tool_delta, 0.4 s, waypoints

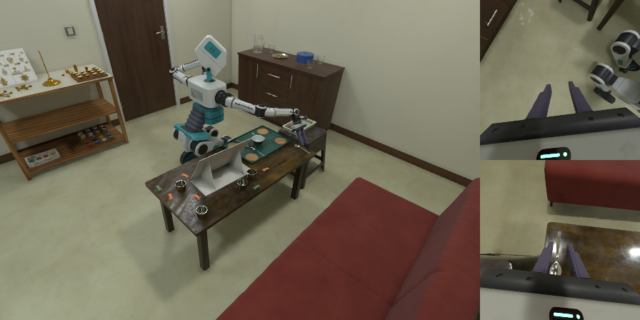R 540 1178 1852, 35 85 -40, -75 0 -66, 35. L -267 1026 2636, 26 96 -1, -4 0 -100, 45. Base. Camera 1245, 1 59 81, 100 -2 0

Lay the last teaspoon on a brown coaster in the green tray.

R482497546502500498500 L500500500500500500500 B500500500
